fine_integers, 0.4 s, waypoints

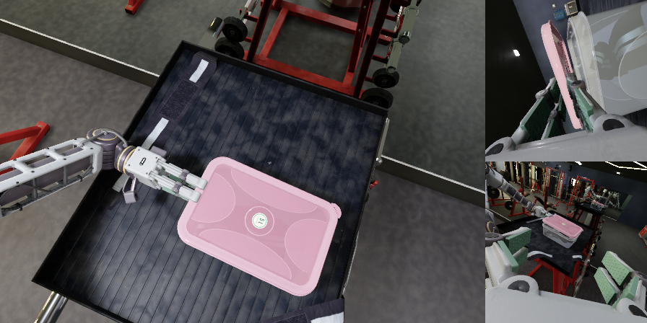R 304 -62 1534, 35 89 -29, 92 -38 -4, 112. L 396 562 1329, 67 -74 0, 0 0 -100, 13. Camera 402 356 1956, 17 34 -93, 92 -39 2
30368,-6220,153442,-17525,-11384,-12620,11191,39636,56226,132914,-6929,17924,-17861,1256

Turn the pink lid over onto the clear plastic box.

30367,-6237,153434,-17513,-11381,-12634,11194,39783,56491,132098,-6883,18024,-17882,0
